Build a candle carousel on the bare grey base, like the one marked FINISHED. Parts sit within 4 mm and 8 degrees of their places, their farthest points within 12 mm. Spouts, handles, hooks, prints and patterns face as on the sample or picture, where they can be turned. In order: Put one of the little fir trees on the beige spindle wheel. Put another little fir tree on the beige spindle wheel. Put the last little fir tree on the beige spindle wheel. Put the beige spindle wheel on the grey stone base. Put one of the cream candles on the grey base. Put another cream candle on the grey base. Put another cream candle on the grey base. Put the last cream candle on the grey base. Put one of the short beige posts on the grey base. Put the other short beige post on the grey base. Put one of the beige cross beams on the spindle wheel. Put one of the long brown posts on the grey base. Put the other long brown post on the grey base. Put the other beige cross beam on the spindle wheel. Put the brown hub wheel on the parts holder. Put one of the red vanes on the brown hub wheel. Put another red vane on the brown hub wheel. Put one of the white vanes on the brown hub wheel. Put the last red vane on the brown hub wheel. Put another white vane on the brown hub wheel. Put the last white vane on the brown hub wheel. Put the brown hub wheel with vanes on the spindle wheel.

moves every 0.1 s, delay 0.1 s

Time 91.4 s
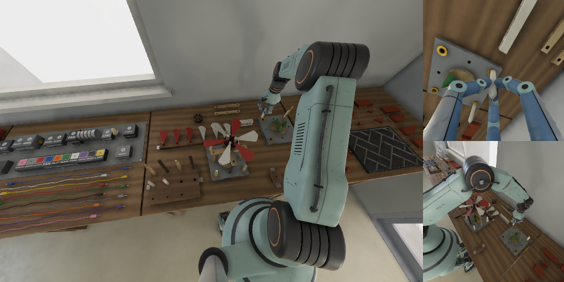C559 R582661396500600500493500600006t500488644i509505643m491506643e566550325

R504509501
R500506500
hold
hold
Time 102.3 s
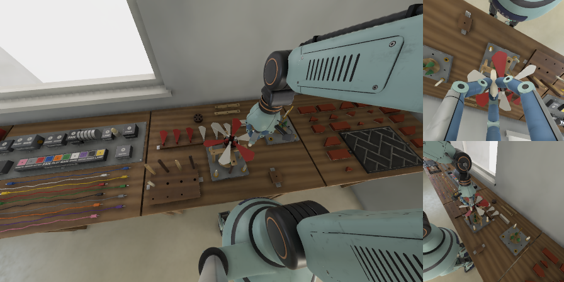C559 R542608318499600499400499501006t500489645i510506644m491505645e549502241

R553524517500515498500
R551527518501514499500
R550528520501514499500i471482476m529485477
R548530521500514498500
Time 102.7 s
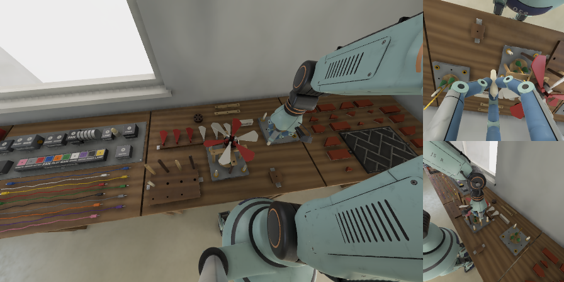C559 R565619325499600500402499522006t500489645i510506644m491505645e550503256

R547531523500514498500
R547531525501514499500
R546530527501513499500
R545530528500512499500
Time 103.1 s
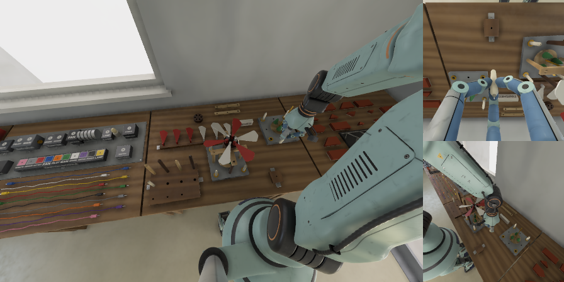C559 R584632335499600500409499541006t500489645i510506645m491505645e559508276

R545531529500512499500
R545531530501511499500
R544530531501510499500
R543530532501509499500
